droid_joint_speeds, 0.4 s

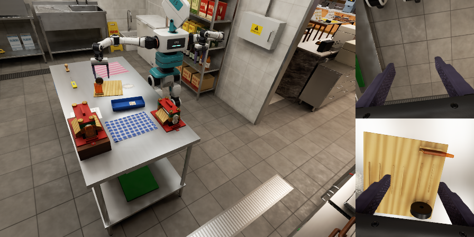R joints 90 121 -84 81 -91 96 -24, 118 -726 147, 0 0 -100, -29 -96 0, 96. L joints 107 36 -81 112 111 -103 80, 371 125 266, 0 0 -100, -1 100 0, 80. Torso joints 396. Base. Camera 1720 -1068 1005, -62 47 -63, 54 84 10

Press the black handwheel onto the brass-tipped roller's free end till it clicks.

[0.00, 0.00, 0.00, 0.00, 0.00, 0.00, 0.00, 0.25, 0.00, 0.00, 0.00, -0.01, 0.00, 0.00, -0.01, 0.37, 0.000, -0.244, 0.000, 0.000]
